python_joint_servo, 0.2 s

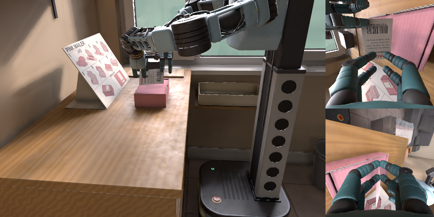R joints 83 53 -106 117 113 -34 -50, 390 -20 870, -4 74 -67, -3 67 74, 0, tips 19 -6 130, 19 7 130, -19 7 131, -19 -6 131. L joints 74 45 -87 96 109 -52 -50, 490 41 879, 1 -67 -74, -1 74 -67, 14, tips 19 15 131, 19 -15 131, -19 -15 131, -19 15 131. Torso joints 653. Base. Camera 284 1083 1181, 10 -90 -41, -99 -10 -3
right.servo_j([1.456, 0.925, -1.846, 2.040, 1.973, -0.590, -0.873])
right.gripper.move(0.000)
right.move_thumb(0.019, -0.006, 0.130)
right.move_index(0.019, 0.007, 0.130)
right.move_middle(-0.019, 0.007, 0.131)
right.move_ring(-0.019, -0.006, 0.131)
left.servo_j([1.294, 0.781, -1.512, 1.680, 1.900, -0.907, -0.869])
left.gripper.move(0.014)
left.move_thumb(0.019, 0.015, 0.131)
left.move_index(0.019, -0.015, 0.131)
left.move_middle(-0.019, -0.015, 0.131)
left.move_ring(-0.019, 0.015, 0.131)
torso.move(0.653)
base.move(0.000, 0.000, 0.000)

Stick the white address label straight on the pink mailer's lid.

right.servo_j([1.459, 0.915, -1.852, 2.037, 1.979, -0.586, -0.880])
right.move_thumb(0.019, -0.004, 0.130)
right.move_index(0.019, 0.003, 0.129)
right.move_middle(-0.019, 0.002, 0.129)
right.move_ring(-0.019, -0.003, 0.129)
left.servo_j([1.294, 0.781, -1.512, 1.680, 1.902, -0.907, -0.870])
